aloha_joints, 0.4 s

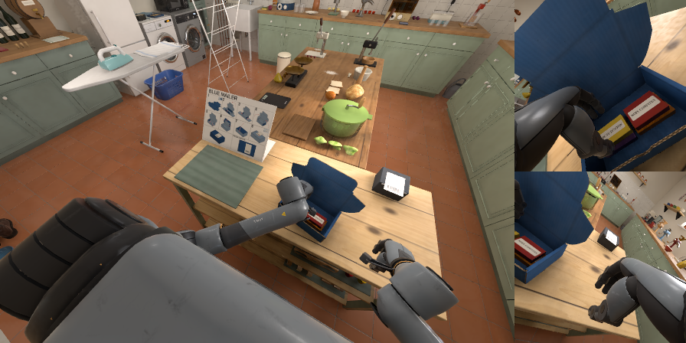R joints -14 60 -37 138 -3 -72 75, 390 -237 919, -1 -1 -100, 97 -23 0, 33, tips 17 22 124, 26 72 124, 6 72 125, -13 40 67. L joints 7 13 -41 102 -6 -67 34, 511 36 862, 0 0 -100, -97 24 0, 53, tips 16 -12 124, 27 -81 125, 6 -81 125, -13 -40 65. Torso joints 754. Head 28 52. Camera 117 35 1502, 55 29 -78, 46 -89 0
[0.114, 0.229, -0.714, 1.788, -0.097, -1.165, 0.588, 0.55, 0.016, -0.012, 0.124, 0.027, -0.081, 0.125, 0.006, -0.081, 0.125, -0.013, -0.040, 0.065, -0.248, 1.045, -0.643, 2.413, -0.055, -1.264, 1.307, 0.35, 0.017, 0.022, 0.124, 0.026, 0.072, 0.124, 0.006, 0.072, 0.125, -0.013, 0.040, 0.067, 0.754, 0.483, 0.901]

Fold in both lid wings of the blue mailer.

[0.102, 0.237, -0.705, 1.831, -0.081, -1.191, 0.578, 0.48, 0.017, -0.016, 0.124, 0.027, -0.077, 0.125, 0.006, -0.077, 0.125, -0.013, -0.040, 0.066, -0.234, 1.036, -0.622, 2.376, -0.017, -1.213, 1.303, 0.35, 0.017, 0.022, 0.124, 0.026, 0.072, 0.124, 0.006, 0.072, 0.125, -0.013, 0.040, 0.066, 0.754, 0.481, 0.902]
